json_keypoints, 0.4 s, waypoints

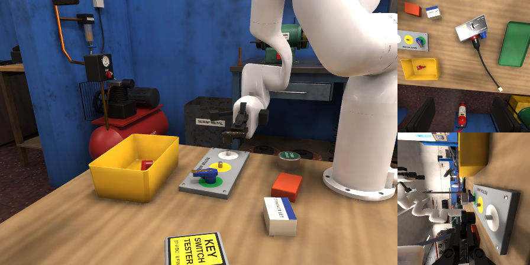R 310 -428 68, 11 99 -8, -1 -8 -100, 9. L 462 -17 339, 0 0 -100, 0 100 0, 89. Camera 227 232 290, 26 -91 -33, -96 -26 -3
{"right": {"points": [296.8, -547.2, 77.5, 309.7, -427.1, 82.6, 309.5, -429.4, 53.7]}, "left": {"points": [462.4, -16.9, 459.0, 462.4, 37.5, 339.0, 462.4, -71.5, 339.0]}}

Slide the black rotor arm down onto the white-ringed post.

{"right": {"points": [297.4, -547.2, 65.5, 309.9, -427.5, 65.4, 309.8, -429.1, 45.4]}, "left": {"points": [462.5, -17.0, 459.2, 462.5, 37.5, 339.2, 462.5, -71.5, 339.2]}}
